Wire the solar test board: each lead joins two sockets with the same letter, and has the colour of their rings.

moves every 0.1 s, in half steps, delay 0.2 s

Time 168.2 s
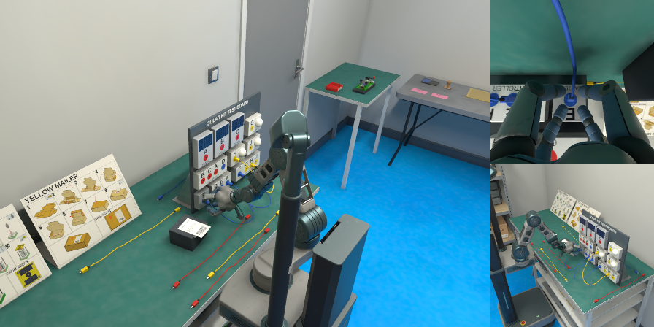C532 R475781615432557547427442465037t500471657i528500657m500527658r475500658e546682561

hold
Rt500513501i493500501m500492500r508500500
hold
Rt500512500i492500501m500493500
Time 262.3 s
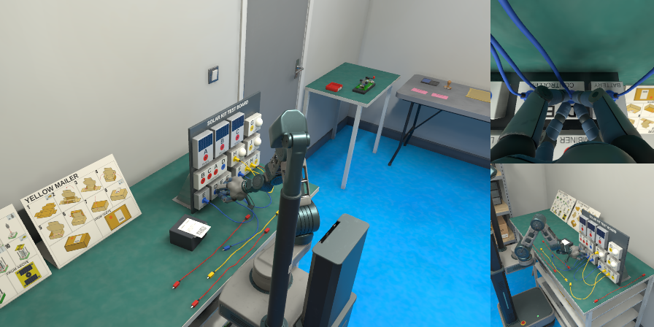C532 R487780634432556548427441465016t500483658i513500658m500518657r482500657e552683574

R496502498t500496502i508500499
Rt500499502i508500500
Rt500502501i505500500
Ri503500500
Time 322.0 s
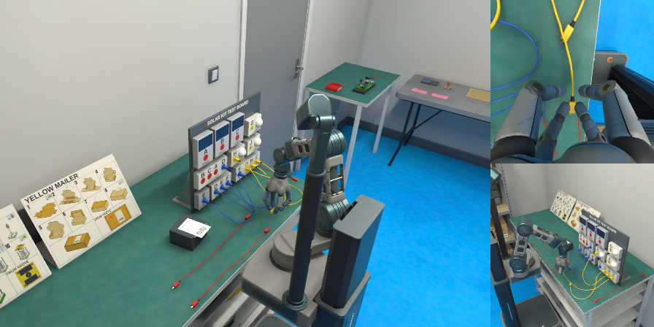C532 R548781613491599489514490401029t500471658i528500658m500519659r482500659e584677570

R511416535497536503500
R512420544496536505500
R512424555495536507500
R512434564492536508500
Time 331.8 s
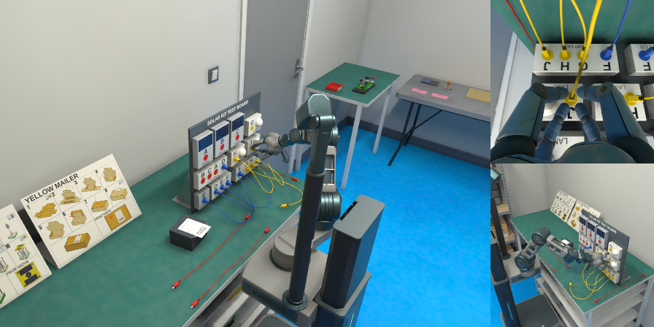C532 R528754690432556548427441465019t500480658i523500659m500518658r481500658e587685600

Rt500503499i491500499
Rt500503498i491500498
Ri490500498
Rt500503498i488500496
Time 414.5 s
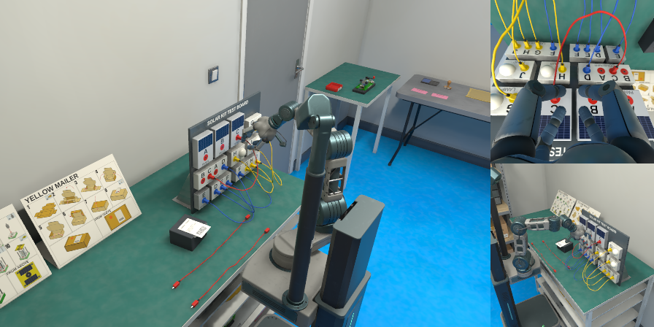C532 R517719648444575535418453468040t500471658i529500658m500531658r470500658e588674564

hold
R500500500
B499500500
B491500500
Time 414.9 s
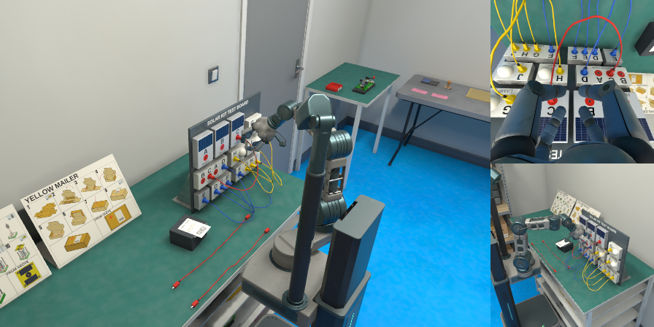C532 R517719646445576534417455468040t500471658i529500658m500531658r470500658e588674564

B476500500
B461500500
B452500500
B449500500
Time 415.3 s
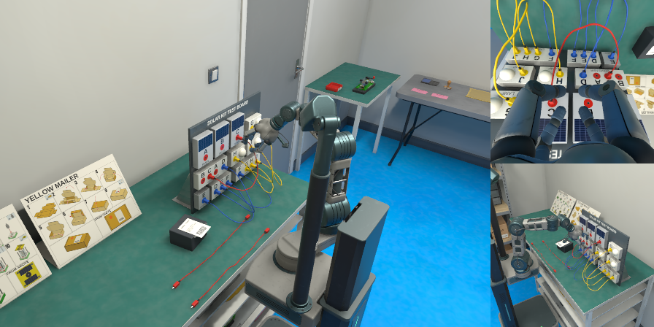C532 R521720642445577533417455468040t500471658i529500658m500531658r470500658e592674562

B453500500
B464500501
B480500501
hold
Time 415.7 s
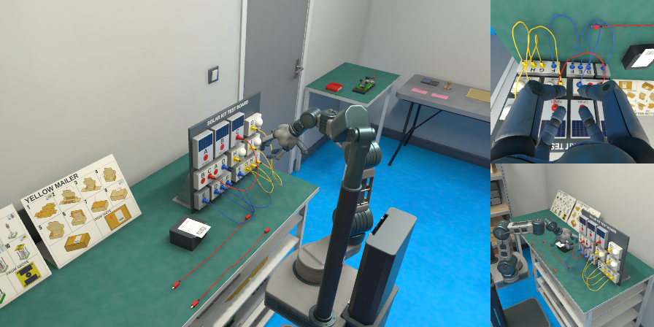C532 R539719629445576534417455468040t500471657i529500658m500531658r470500658e609674549

hold
hold
hold
R488504478499490497500
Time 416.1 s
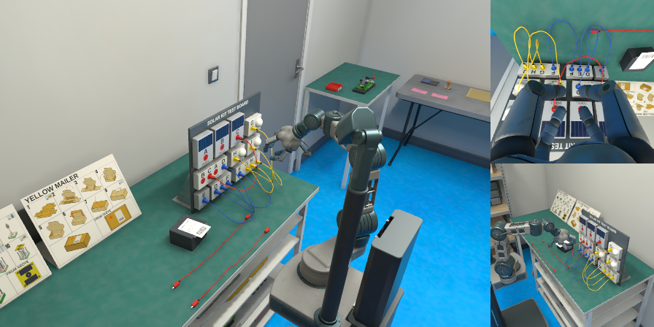C532 R541720628445577533417455467040t500471658i529500658m500531658r470500658e613674546

R471508455497478497500
R456514434496472494500
R449518425495470491500
R443522418496468488500
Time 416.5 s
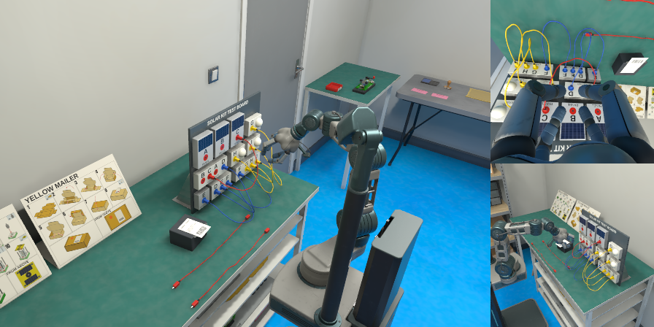C532 R537721622443578527420456460040t500471658i529500658m500531658r470500658e612674546

R442522417496468488500
R443524418496468488500
R442526421497468486500
R440528421497470486500
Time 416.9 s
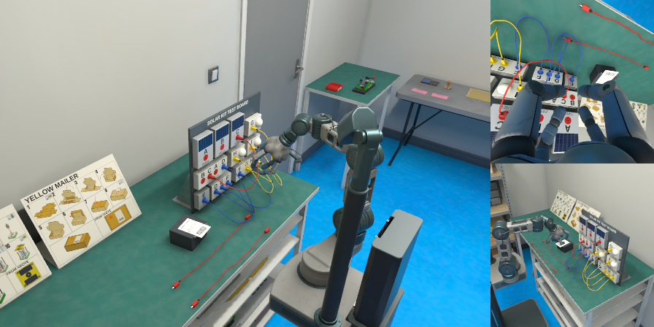C532 R525725604446583513427461444040t500471658i529500658m500531658r470500658e610673546

R438530420497470486500
R440532421499470487500
R441534423500468485500
R440538425502468486500
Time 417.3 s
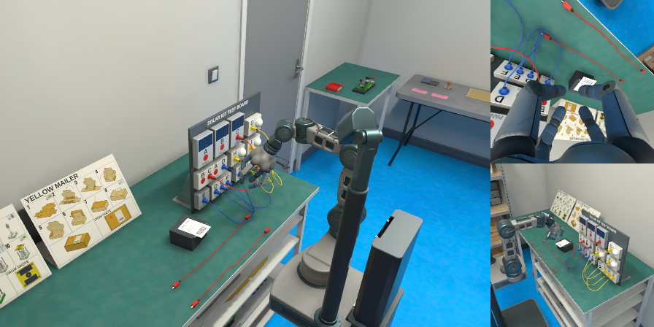C532 R513731587453588500438467429040t500471658i529500658m500531658r470500658e605674551

R437540428502468486500
R438546431504468486500
R436550434504468486500
R437556439506466485500e413518511
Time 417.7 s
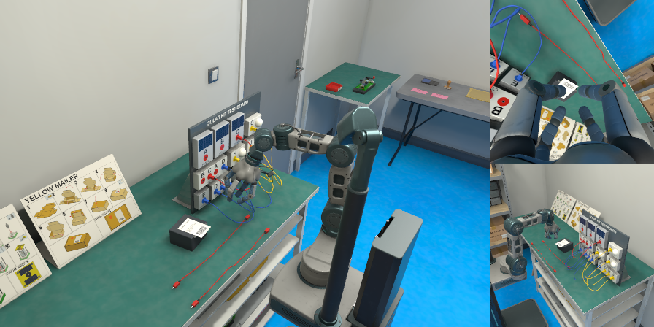C532 R500740571464593491453474416040t500471658i529500658m500531658r470500658e593674556

R438560441506468485500
R440560442507470488500
R435558442507472488500
R434554440509474489500
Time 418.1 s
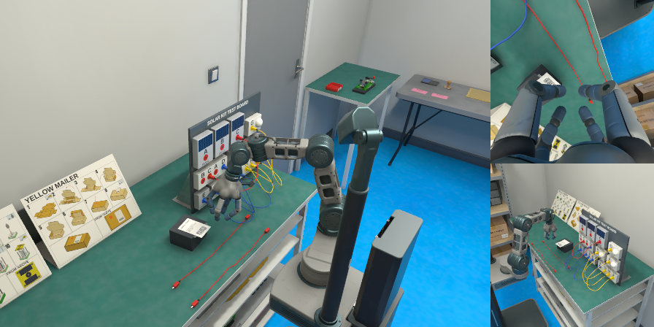C532 R488752558478597488472482406040t500471657i529500658m500531658r470500658e575677559

R435548434509476489500
R434542429509478489500
R435538427508480490500
R437536424510480491500
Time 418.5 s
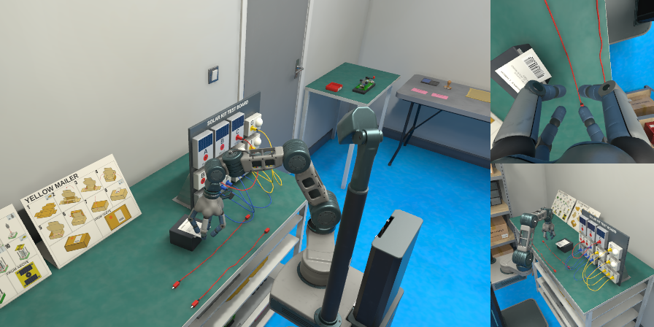C532 R474763545489599491489489401040t500471658i529500658m500531658r470500658e554682557

R439534423510480491500e413544453
R441540423509480493500e417546450
R447546430509478495500
R459548444508478497500
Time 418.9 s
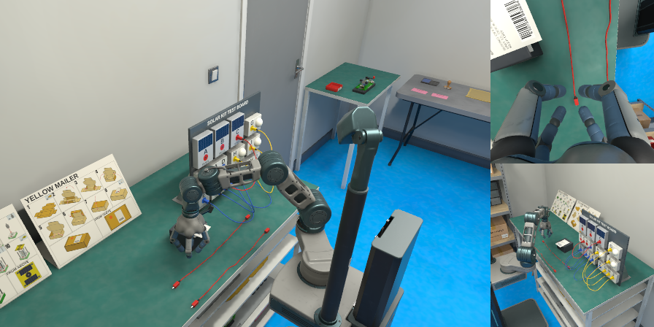C532 R461771529498600496504496400040t500471658i529500658m500531658r470500658e533690549

R471548460505480498500
R485542479503484499500
R491534490502488501500
R497520497500492500500
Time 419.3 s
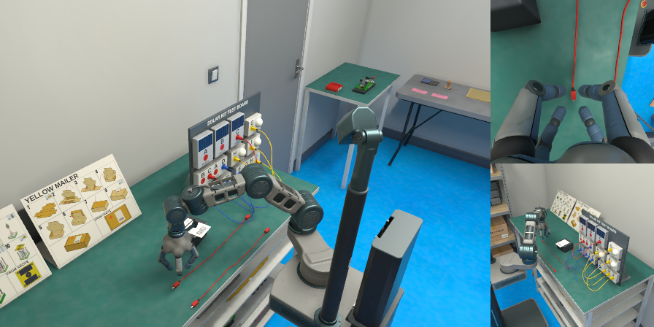C532 R453781518501600501519501402040t500471657i529500658m500531658r470500658e520698540

hold
R499500502
R500500500
hold
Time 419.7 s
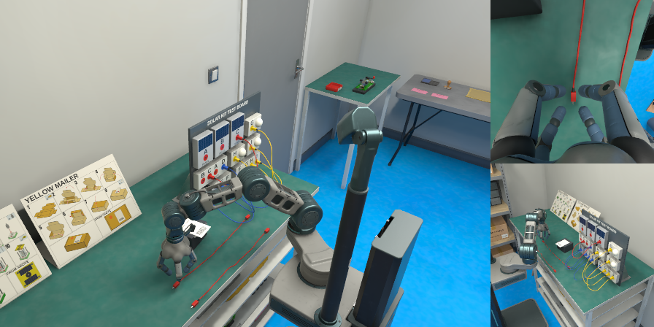C532 R452785518501600501523501403040t500471658i529500658m500531658r470500658e517700538

hold
R503524499
R503548497500502500500
R503552497
R503540499
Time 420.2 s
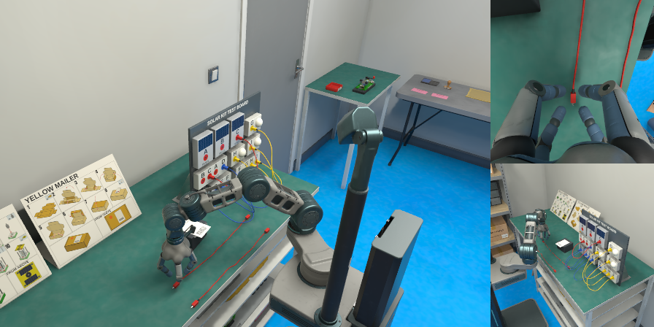C532 R453788517501600501523501403040t500471658i529500658m500531658r470500658e517700538

R502528501
R500518500
hold
hold
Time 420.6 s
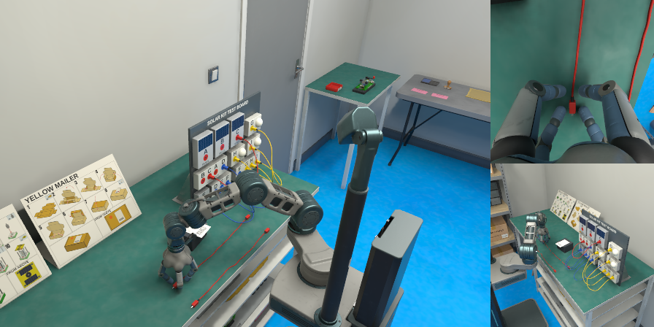C532 R453796517501600501522501403040t500471658i529500658m500531658r470500658e516703538

R500498500
R500498500
hold
R500498500
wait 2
Rm500491500r507500501
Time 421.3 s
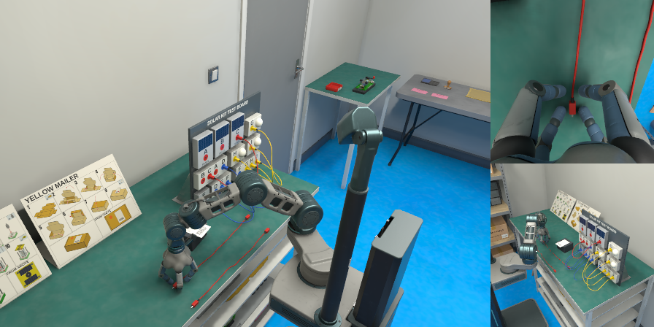C532 R453796517501600501522501403040t500471658i529500658m500531658r470500658e515704538

Rm500493501
Rm500493501r508500501
Rm500491499r510500499
Rm500492499
Rm500493499r507500499
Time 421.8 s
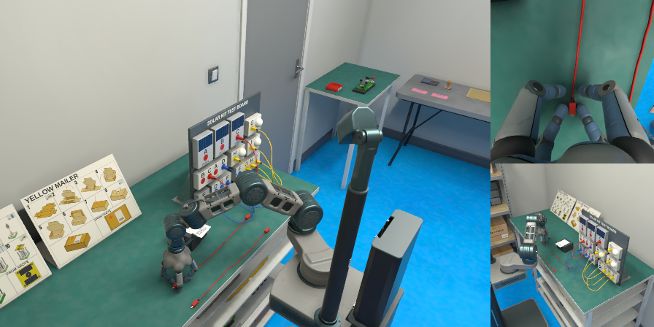C532 R453796517501600501522501403034t500471658i529500658m500524659r476500659e515704538

Rm500490497r509500497
Rm500488496r513500495
Rm500486495r515500494
Rm500485493r516500492
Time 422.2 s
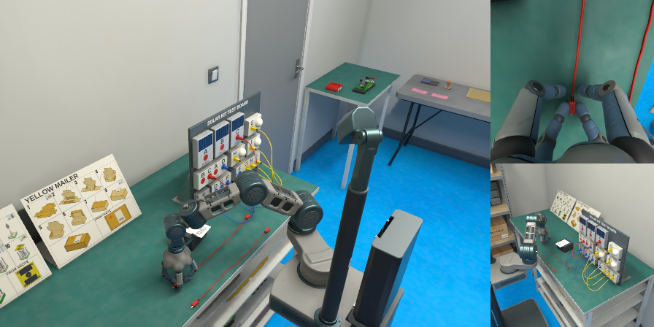C532 R453796517501600501522501403029t500471657i529500658m500520659r481500659e515704538

Rm500483492r517500492
hold
R500498500
R500488500499502502500
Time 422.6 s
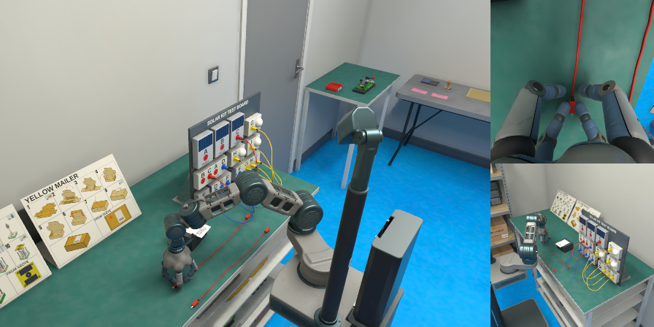C532 R453796517501600501522501403029t500471658i529500658m500519659r482500659e515704538

R500474500498504504500
R503454499497504503500
R503440497494506504500e523482512
R503430497491512505500
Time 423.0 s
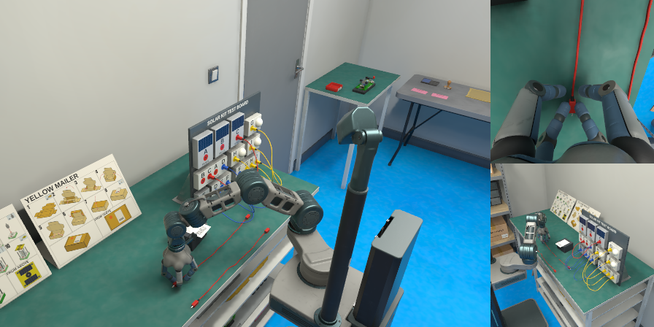C532 R453793517500600501521501402029t500471658i529500658m500519659r482500659e517702538

R505424493491514505500
R506420492491516507500
R508422492490518509500
R509420495488520508500
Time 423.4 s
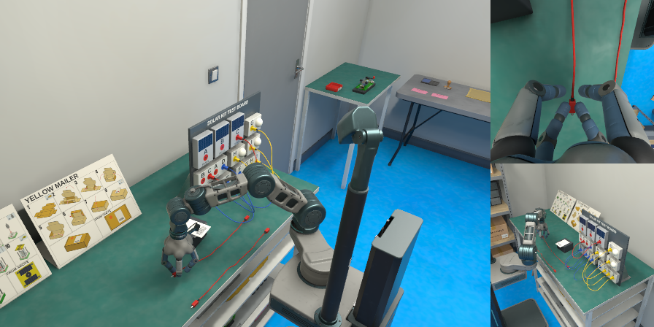C532 R454779516496600496514496401029t500471658i529500658m500519659r482500659e522697541

R509420493488522508500
R509422493489522511500
R513422495488522512500
R514422497488522514500
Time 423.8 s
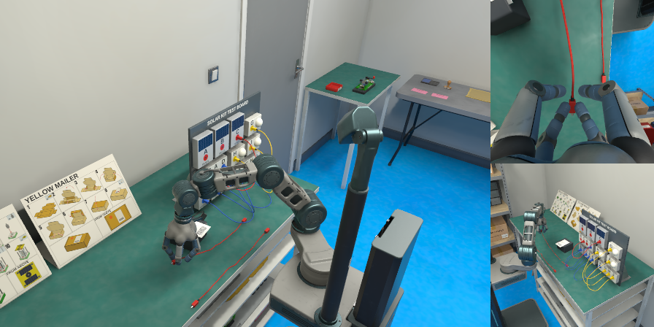C532 R455762514489599489500489401029t500471658i529500658m500519659r482500659e530689545

R513422501488522514500
R513422501489522515500
R513422501489520515500
R512430503489518515500
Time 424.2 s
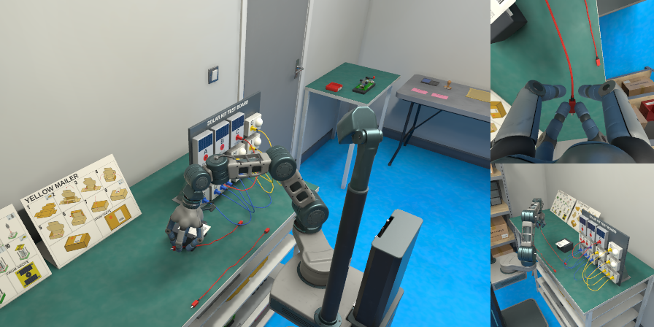C532 R457746513476596484485480403029t500471658i529500658m500519659r482500659e541683548

R511438505491516516500e546490509
R509450504495512513500
R508464501497510507500
R502480501498506504500
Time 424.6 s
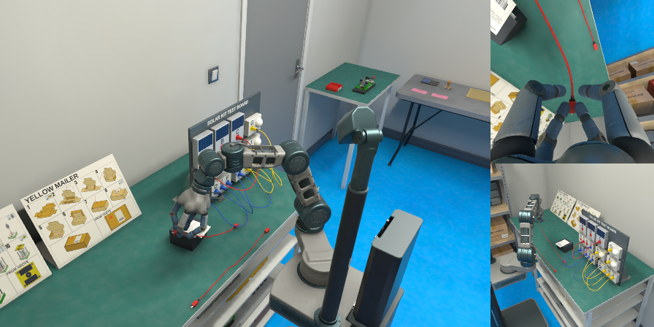C532 R459731514463591481475471408029t500471657i529500658m500519659r482500659e551679550

hold
hold
hold
hold
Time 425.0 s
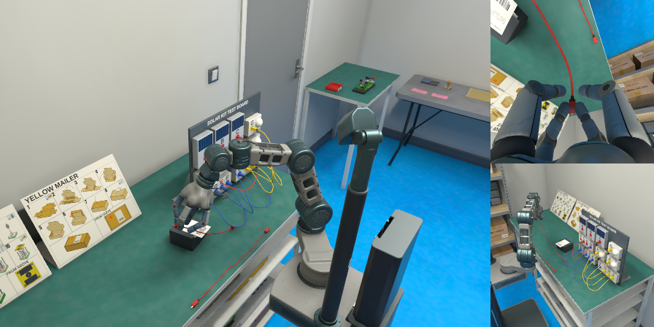C532 R460726514459589481472468409029t500471658i529500658m500519659r482500659e554678550

hold
hold
hold
hold
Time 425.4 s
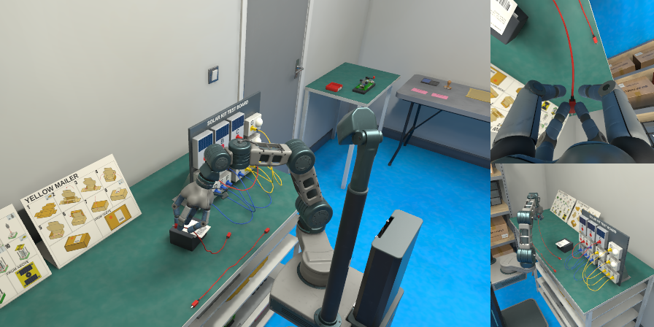C532 R460726514459589481472468409029t500471658i529500658m500519659r482500659e554678550

hold
hold
hold
hold
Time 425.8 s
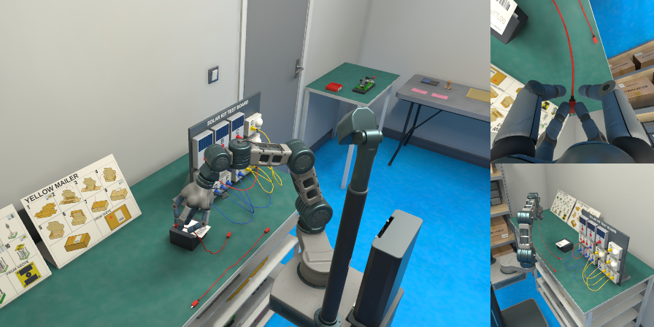C532 R460726514459589481472468409029t500471657i529500658m500519659r482500659e554678550

hold
R506464496494498510500
R510428491490498520500
R516402492487500525500
R516394492489502526500
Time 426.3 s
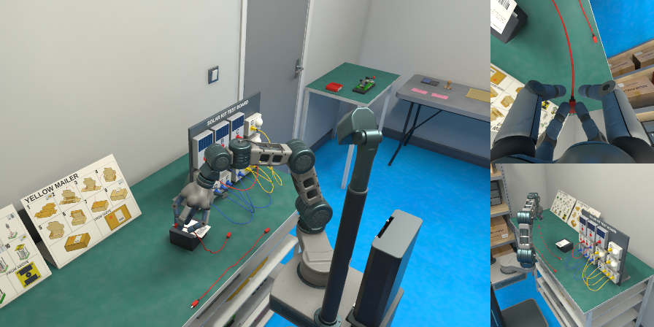C532 R460723514457588480473466410029t500471658i529500658m500519659r482500659e556678551

R519390501489506526500
R527392513489508526500
R537404535489510526500
R544420555490512524500
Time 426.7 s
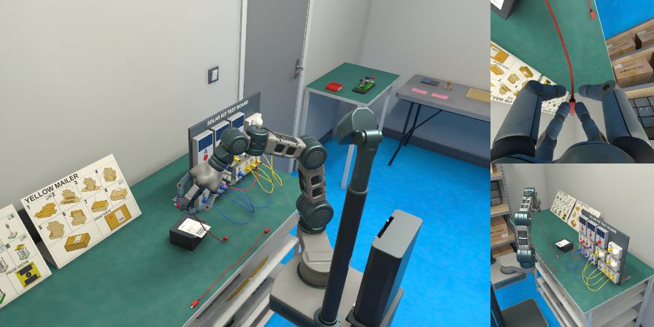C532 R463701512441576474479455413029t500471658i529500658m500519659r482500659e566675553

R552442574492514520500
R555460586493516517500e602498506
R558476594496518516500
R560482595496520514500
